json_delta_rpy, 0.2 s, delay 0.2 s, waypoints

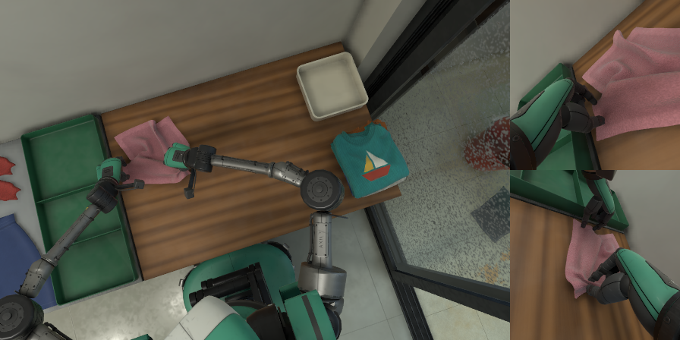R 567 11 53, 1 2 -100, 57 82 2, 0, tips 15 36 125, 19 53 126, 7 45 63, -10 43 56, -22 42 51. L 613 197 22, 1 -1 -100, -100 4 -1, 11, tips 16 -33 126, 16 -75 125, 6 -44 67, -10 -42 59, -21 -41 53. Base. Camera 301 -155 1164, 16 -5 -99, -32 -95 0

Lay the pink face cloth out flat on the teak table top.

{"right": {"position": {"x": -1.0, "y": 0.4, "z": -0.5}, "thumb": {"thumb_x": 0.6, "thumb_y": 16.1, "thumb_z": -5.4}, "index": {"index_x": 1.1, "index_y": -17.7, "index_z": -7.7}, "middle": {"middle_x": 0.0, "middle_y": 0.1, "middle_z": 0.0}, "ring": {"ring_x": -0.3, "ring_y": -0.5, "ring_z": -0.2}, "little": {"little_x": 1.0, "little_y": -1.7, "little_z": 1.2}}, "left": {"position": {"x": 0.2, "y": -2.0, "z": 8.1}, "rotation": {"roll": 0.0, "pitch": -0.1, "yaw": -2.6}, "grip": 0.47, "thumb": {"thumb_x": -0.6, "thumb_y": 25.4, "thumb_z": -1.6}, "index": {"index_x": -0.5, "index_y": -13.7, "index_z": -0.1}, "middle": {"middle_x": 0.0, "middle_y": -0.2, "middle_z": 5.8}, "ring": {"ring_x": 0.0, "ring_y": 1.1, "ring_z": 6.4}, "little": {"little_x": -0.3, "little_y": 0.5, "little_z": 3.6}}, "base": {"forward": 0.0, "left": -0.8, "turn_left": 0.0}}
